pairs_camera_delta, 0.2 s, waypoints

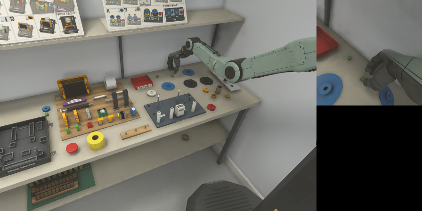R 102 -240 1313, -6 75 66, -52 -59 62, 22, tips 19 35 149, 31 77 150, 8 76 150, -13 49 80. Base. Camera 747, 6 -74 -67

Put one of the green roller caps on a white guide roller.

position x=+0 y=+12 z=+11 rotation rx=+0.6 ry=+0.4 rz=+0.3 grip=-1 thumb thumb_x=+0 thumb_y=+0 thumb_z=+0 index index_x=+0 index_y=+0 index_z=+0 ring ring_x=+0 ring_y=+0 ring_z=+0
